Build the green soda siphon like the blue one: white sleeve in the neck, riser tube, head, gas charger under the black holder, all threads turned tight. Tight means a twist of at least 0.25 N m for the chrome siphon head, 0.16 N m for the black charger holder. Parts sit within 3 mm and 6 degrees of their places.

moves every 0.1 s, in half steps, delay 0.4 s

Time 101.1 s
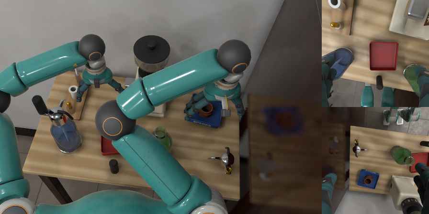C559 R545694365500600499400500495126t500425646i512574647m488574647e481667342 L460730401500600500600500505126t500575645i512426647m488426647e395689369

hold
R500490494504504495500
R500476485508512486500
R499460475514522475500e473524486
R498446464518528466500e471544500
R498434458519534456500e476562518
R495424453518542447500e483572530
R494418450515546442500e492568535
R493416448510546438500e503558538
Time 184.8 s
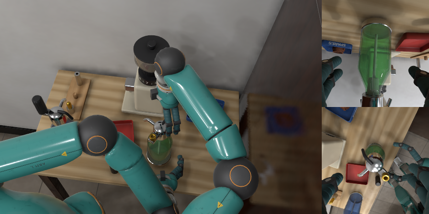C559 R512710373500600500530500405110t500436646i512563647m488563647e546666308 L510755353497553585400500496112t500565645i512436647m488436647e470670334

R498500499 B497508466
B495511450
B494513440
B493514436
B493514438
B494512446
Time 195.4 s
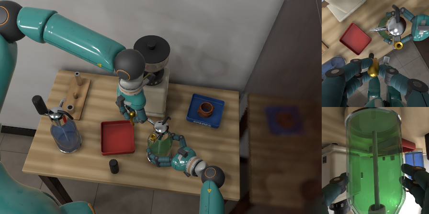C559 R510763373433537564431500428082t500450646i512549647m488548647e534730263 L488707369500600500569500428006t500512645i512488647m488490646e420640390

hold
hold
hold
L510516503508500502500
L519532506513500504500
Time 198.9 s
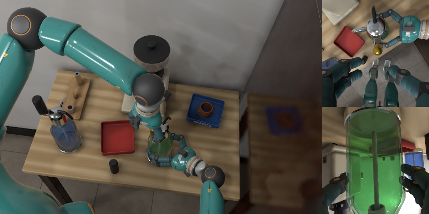C559 R510763372433538564431500428081t500450646i512549647m488547647e535730263 L498709358499600508569507428044t500531645i512470647m488470647e432638383

L455596497493434496500
L459598505493426496500
L463596512495430496500
L468586518497446497500e498536520
L472572523497464497500e495532517
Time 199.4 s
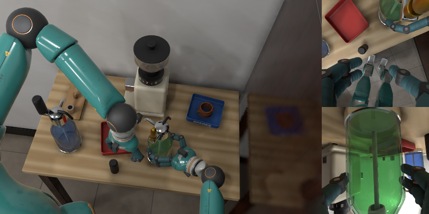C559 R510763372433538564431500428081t500450646i512549647m488547647e535730263 L481734351498600505585504448044t500531645i512470647m488470647e429642388

L477552527499482498500
L481532528
L489516517
hold
hold
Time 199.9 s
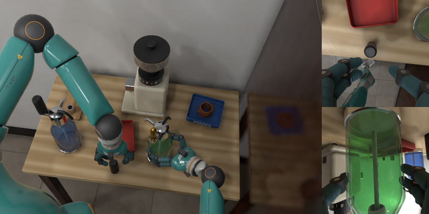C559 R510763372433538564431500428081t500450646i512549647m488547647e535730263 L473755354500600500600500493044t500531645i512470647m488470647e429652393

hold
hold
L502516501
L502534501499500502500
L500546500
L500548500
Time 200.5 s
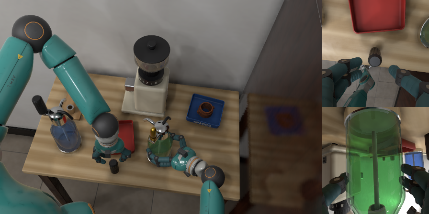C559 R510763372433538564431500428081t500450646i512549647m488547647e535730263 L470760358500600500600500496044t500531645i512470647m488470647e426654395

L499540502
L499530502e513516498
L500516500
hold
hold
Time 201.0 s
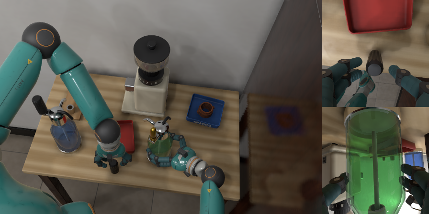C559 R510763372433538564431500428081t500450646i512549647m488547647e535730263 L470768358499600500600501496044t500531645i512470647m488470647e430661396

hold
Lt500495500i500505500m500505500
hold
Li500505500m500505500
Lt500496500i500505500m500505500
Lt500496500i500505500m500505500
Lt500496500i500505500m500505500
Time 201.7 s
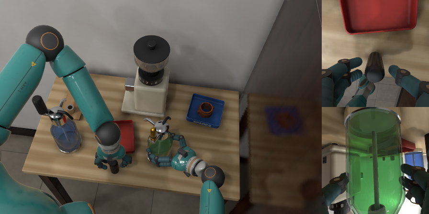C559 R510763372433538564431500428081t500450646i512549647m488547647e535730263 L470772358500600500600500496044t500531645i512470647m488470647e432663396

Lt500496500i500505500m500505500
Lt500496500i500505500m500505500
Lt500500501i500501500m500501500
Lt500492498i500506498m500506498
Lt500484493i500512495m500512495
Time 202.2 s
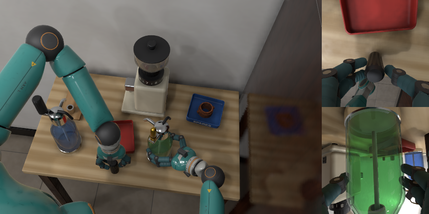C559 R510763372433538564431500428081t500450646i512549647m488547647e535730263 L470772358500600500600500496027t500523645i512479647m488479647e432663396

Lt500478490i500516493m500516493
L500494500i500516494
L500478500i500516494m500516494
L500460500500494500500
L500444500500486500500
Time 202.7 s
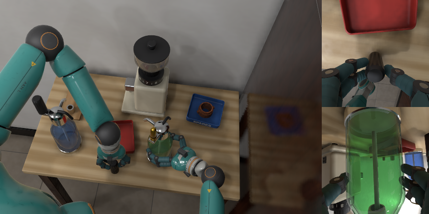C559 R510763372433538564431500428081t500450646i512549647m488547647e535730263 L470772358500600500600500496024t500522646i512481647m488481647e432663396

L502428501500474500500
L502412501500462500500e462444493
L502402501500450500500e457438489
L504398501500442500500e456438485
L508396500500436500500
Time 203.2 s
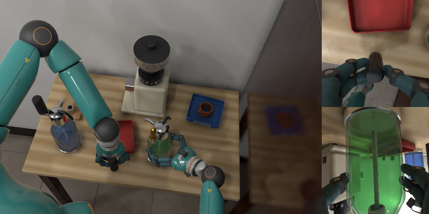C559 R510763372433538564431500428081t500450646i512549647m488547647e535730263 L470766358500600500600500499021t500520645i512482646m488482646e428658396

L515396498500430500500
L525400499499428502500
L536404498499426502500
L549410496500426500500e511454464
L559416497500426500500e525456457
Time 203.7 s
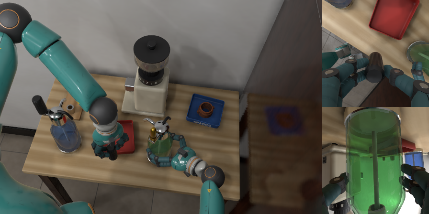C559 R510763372433538564431500428081t500450646i512549647m488547647e535730263 L471738358501600500588499547021t500520645i512482646m488482646e417642393

L565418498500426500500
L565416500500426500500
L564422510501430498500
L563434527500436500500
L565454536500444500500
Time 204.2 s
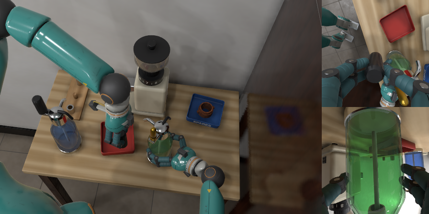C559 R510763372433538564431500428081t500450646i512549647m488547647e535731263 L482712357500600500538500593021t500520645i512482646m488482646e417630384

L567478534502454501500
L555504525502466501500
L535522515501476498500
L514524508501486498500
hold
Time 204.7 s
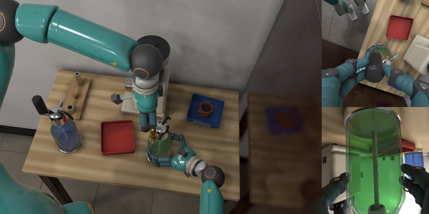C559 R510763372433538564431500428081t500450646i512549647m488547647e535731263 L499693361500600499476501597021t500520645i512482646m488482646e426624375

L500504500
hold
hold
L487506496498500499500
L474514490496498501500
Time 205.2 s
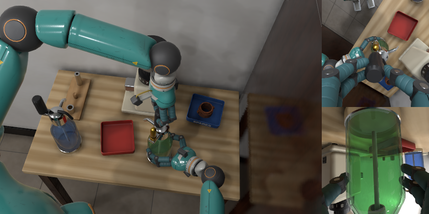C559 R510763372433538564431500428081t500450646i512549647m488547647e535731263 L507696365500600500457500590021t500520645i512482646m488482646e434627372

L477524493496500501500
L488534497
L498538499e505506504
L500536500e507502498
L500534500e510508503
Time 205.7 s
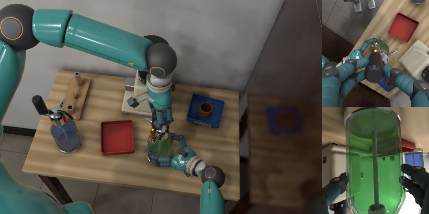C559 R510763372433538564431500428081t500450646i512549647m488547647e535731263 L504698363500600499456501590021t500520645i512482646m488482646e432626374

L500538500e508514509
L500534500e508512507
L499536502e510510503
L502528501e508508502
L500526500
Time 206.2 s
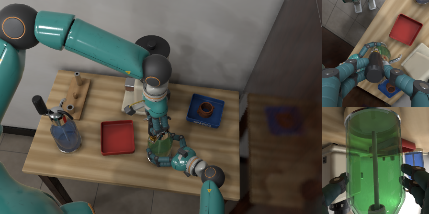C559 R510763372433538564431500428081t500450646i512549647m488547647e534730263 L503707363500600498457502590021t500520645i512482646m488482646e432628375

L500514500
hold
hold
hold
L500506500499526502500
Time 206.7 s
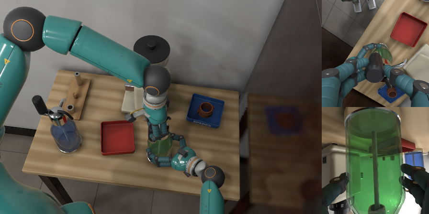C559 R510763372433537564431500428081t500450646i512549647m488547647e535731263 L503715363500600498457502590021t500520645i512482646m488482646e434631376

L500506500499554502500
L500506500499578502500
L500506500499594502500
L500506500500602500500
L500506500500606500500e501522517
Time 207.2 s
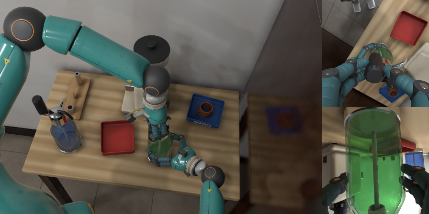C559 R510763373433538565431501428081t500449646i512549647m488547647e535731263 L503715363500600498464502593021t500520644i512482646m488482646e434632377

L499506498499606502500
L499506498501606502500
L501506498502606501500
L501506498499604502500e503518509
L501506498499604502500
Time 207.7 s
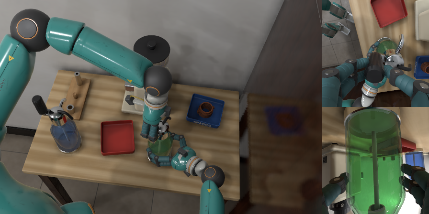C559 R510763373434538565430500428081t500449646i512549647m488547647e535731263 L503715363499600499545501589021t500520644i512482646m488482646e435637382

L501506498499604502500
L498506499499606502500
L498506499500606500500e499518512
L498506499500604500500
L499506498500604500500
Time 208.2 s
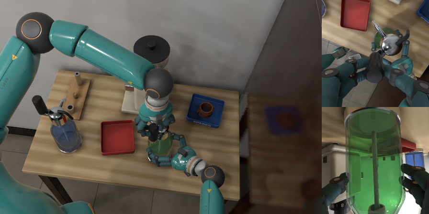C559 R511763373434538565430501428081t500449646i512549647m488547647e535730263 L503715363498600501597502523021t500520644i512482646m488482646e435642385

L499506498499604502500
L499506498499604502500e497516510
L498506499500606500500
L498506499500606500500
L498506499499604502500
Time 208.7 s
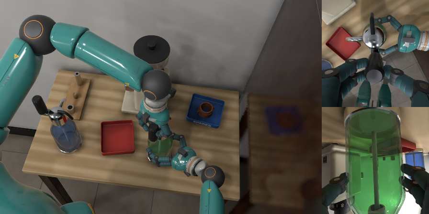C559 R510763373434538565430501428081t500449646i512549647m488547647e535731263 L503715363501600503567502426021t500520644i512482646m488482646e435648388

L498506499499604502500e498516508
L498506499499604502500
L498506499500606500500
L498506499500606500500
L498506499499604502500
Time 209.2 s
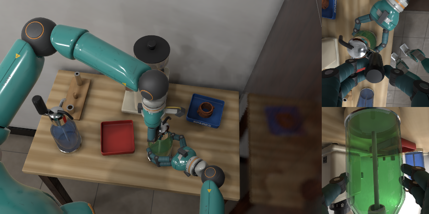C559 R510763373434538565430501428081t500449646i512549647m488547647e535730263 L503716363503600502477503403021t500520644i512482646m488482646e434652391

L500506500499604502500e503514505
L500506500499602502500
L500506500499588502500
L500506500499570502500
L500504500500540500500
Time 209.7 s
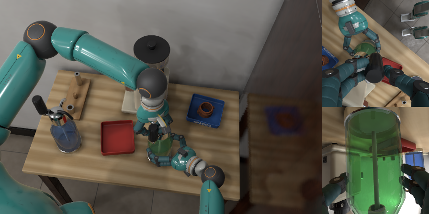C559 R510763373434538565431501428081t500449646i512549647m488547647e534730263 L503716363503600500407503463021t500520644i512482646m488482646e433657393

hold
hold
Lt500485494i500513496m500512496
L501502498499500502500t500495499i500504499m500504499
Lt500501500i500499500m500499500
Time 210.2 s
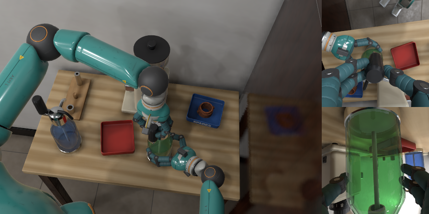C559 R510763373433538565431501428081t500449646i512549647m488547647e535731263 L503716363502600498405503531021t500520644i512482646m488482646e434660394

L500502500501500502500t500502500i500498500m500498500
L499502502503500503500t500503500i500497500m500497500
L501502502503496503500t500503500i500496500m500496500
L500500500501474502500t500505500i500494500m500493500
L500500500500448500500t500503500
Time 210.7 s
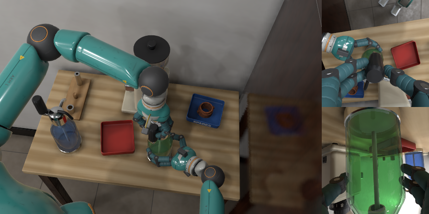C559 R510763373433538564431501428081t500450646i512549647m488547647e535731263 L503715363502600498405502532023t500521645i512481646m488481646e434660394

L500500500500424500500t500502500e497484495
L500502500500406500500m500499500
L502500499500398500500
L500502500500398500500t500501500
L500500500501398498500e497482495
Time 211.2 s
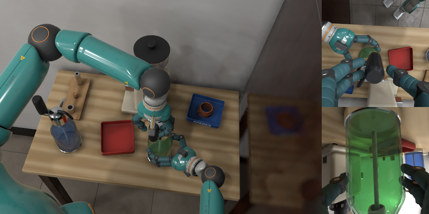C559 R510763373433538564431500428081t500450646i512549647m488547647e535731263 L503716363500600500401500513035t500527645i512475646m488474646e435659393

L500502500500396500500
L502500501500396500500
L502500501500396500500e498480491
L502500501500396500500
L502500501501396498500
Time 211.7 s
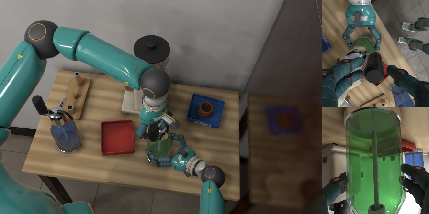C559 R510763372433538564431500428081t500450646i512549647m488547647e535730263 L503716363500600500430501429038t500528645i512474646m488473646e434655392

L502504501500398500500
L502500501500398500500e498480491
L501500502500396500500
L499500502500396500500
L501500502501396498500
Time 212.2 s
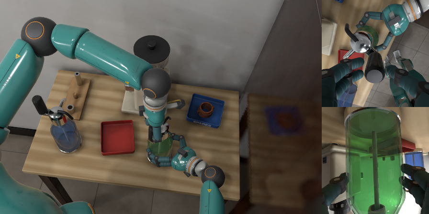C559 R510763372433538564431500428081t500450646i512549647m488547647e534730263 L503716363500600500528500404038t500528645i512474646m488473646e434650390

L502500501500398500500e500478487
L502500501500398500500
L499500502500396500500
L499502502500396500500
L499500502500398500500e501476484
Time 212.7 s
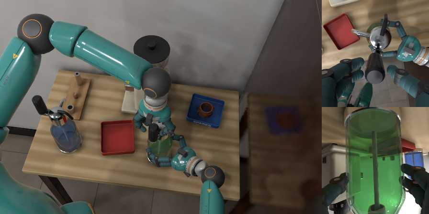C559 R510763372433538564431500428081t500450646i512549647m488547647e535730263 L503716363500600500592500460038t500528645i512474646m488473646e434646388

L501500502501398498500
L499500502501400498500
L498502501500414500500
L500500500500432500500
L502500501500462500500
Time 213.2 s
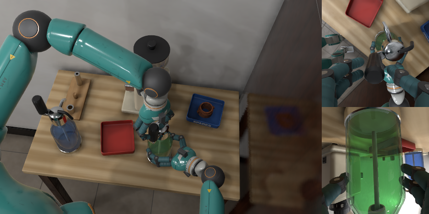C559 R510763372433538564431500428081t500450646i512549647m488547647e535730263 L503716363500600500580500560038t500528645i512473646m488473646e434640384

hold
hold
hold
Lt500496500i500505500m500505500
hold
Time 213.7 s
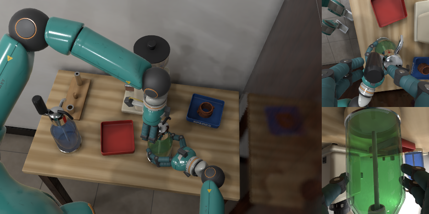C559 R510763372433538564431500428081t500450646i512549647m488547647e535730263 L503716363500600501532499595038t500528645i512473646m488473646e434636381

hold
Lt500496500i500504500m500505500
Li500504500
Lt500496500i500501500m500505500
Lt500496501i500499500m500499500
Lt500501501i500501500m500501500
